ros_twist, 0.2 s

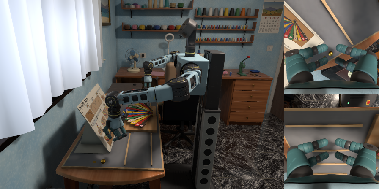R 323 -334 112, 0 1 -100, 0 100 1, 13, tips 19 -15 109, 19 14 109, -19 15 109, -19 -15 109. L 480 463 104, 0 0 -100, -77 64 0, 16, tips 19 16 109, 19 -16 109, -19 -16 109, -19 16 109. Base. Camera 318 1371 662, 3 -95 -32, -100 -3 1

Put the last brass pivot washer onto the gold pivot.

right_twist: {linear: {x: 0.000, y: -0.002, z: -0.001}, angular: {x: 0.02, y: 0.00, z: 0.00}}
right_gripper: {position: 0.013}
right_thumb: {thumb_x: 0.000, thumb_y: 0.000, thumb_z: 0.000}
right_index: {index_x: 0.000, index_y: 0.000, index_z: 0.000}
right_middle: {middle_x: 0.000, middle_y: 0.000, middle_z: 0.000}
right_ring: {ring_x: 0.000, ring_y: 0.000, ring_z: 0.000}
left_twist: {linear: {x: -0.001, y: -0.002, z: 0.001}, angular: {x: 0.02, y: 0.00, z: 0.00}}
left_gripper: {position: 0.016}
left_thumb: {thumb_x: 0.000, thumb_y: 0.000, thumb_z: 0.000}
left_index: {index_x: 0.000, index_y: 0.000, index_z: 0.000}
left_middle: {middle_x: 0.000, middle_y: 0.000, middle_z: 0.000}
left_ring: {ring_x: 0.000, ring_y: 0.000, ring_z: 0.000}
cmd_vel: {linear: {x: 0.055, y: 0.147}, angular: {z: 0.00}}
